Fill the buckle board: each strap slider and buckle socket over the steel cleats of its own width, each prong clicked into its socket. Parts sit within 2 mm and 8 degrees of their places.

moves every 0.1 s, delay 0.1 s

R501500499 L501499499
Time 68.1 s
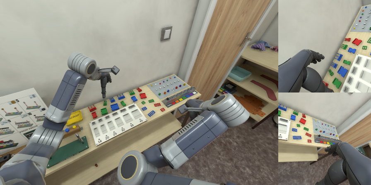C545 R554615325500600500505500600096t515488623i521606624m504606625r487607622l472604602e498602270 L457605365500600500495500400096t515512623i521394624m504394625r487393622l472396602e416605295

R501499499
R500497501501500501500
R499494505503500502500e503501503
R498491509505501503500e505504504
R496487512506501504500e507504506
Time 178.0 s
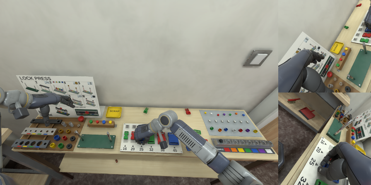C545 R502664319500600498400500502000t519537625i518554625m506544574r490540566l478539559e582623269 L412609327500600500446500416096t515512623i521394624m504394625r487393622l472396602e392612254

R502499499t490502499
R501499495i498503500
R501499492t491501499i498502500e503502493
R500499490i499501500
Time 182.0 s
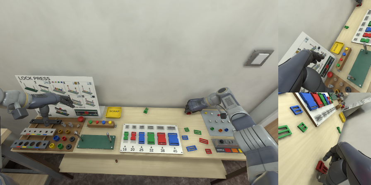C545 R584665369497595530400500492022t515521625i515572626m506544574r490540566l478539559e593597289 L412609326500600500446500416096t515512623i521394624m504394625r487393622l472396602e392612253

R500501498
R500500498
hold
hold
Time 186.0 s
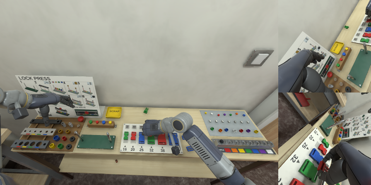C545 R507654322500595531400500502013t515527624i515565625m506545563r490543556l478542551e582627255 L412609327500600500446500416096t515512623i521394624m504394625r487393622l472396602e392612253

R463506475500501500500
R471510480500501500500
R480511487500501501500
R489511492
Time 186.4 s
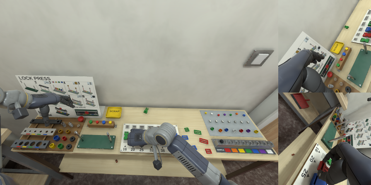C545 R493657313501595531400500504013t515527624i515565625m506545563r490543556l478542551e576630254 L412609327500600500446500416096t515512623i521394624m504394625r487393622l472396602e393612253

R496508496
hold
hold
hold
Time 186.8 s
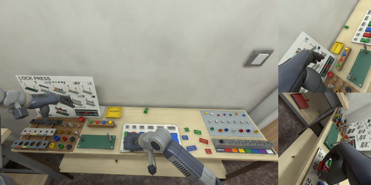C545 R490660311501595531400499504013t515527624i515565625m506545563r490543556l478542551e574631252 L412609327500600500446500416096t515512623i521394624m504394625r487393622l472396602e392612253

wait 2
R502500500
hold
R502500499
Rt500514496
hold
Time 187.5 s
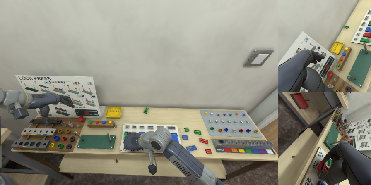C545 R490660312501595531400499504013t515527624i515565625m506545563r490543556l478542551e574631252 L412609327500600500446500416096t515512623i521394624m504394625r487393622l472396602e392612253

R501500499
R501503499
R500507499500499500500
R500508499
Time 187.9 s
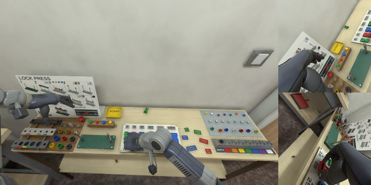C545 R491661312501595531400499504012t514528624i515565625m506545563r490543556l478542551e574631251 L412609327500600500446500416096t515512623i521394624m504394625r487393622l472396602e393612253

R501507499
R501503502
R501501504
R501500506
